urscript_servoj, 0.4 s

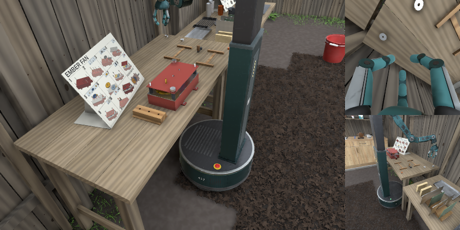R joints 29 35 66 -24 -77 -130, 529 -279 952, 2 11 -99, -22 97 10, 41, tips 0 -29 152, 25 14 153, -25 14 152. Torso joints 795. Base. Camera -366 1185 1543, 39 -66 -64, -88 -47 -6
servoj([0.5043, 0.6140, 1.1573, -0.4181, -1.3438, -2.2679])
rq_move(184)
set_thumb([0.000, -0.029, 0.152])
set_index([0.025, 0.014, 0.153])
set_middle([-0.025, 0.014, 0.152])
set_torso([0.795])
set_base([0.000, 0.000, 0.0000])

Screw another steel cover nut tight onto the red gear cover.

servoj([0.5674, 0.7089, 1.0122, -0.3654, -1.1371, -2.5398])
set_thumb([0.000, -0.028, 0.152])
set_base([0.000, 0.000, 0.0002])
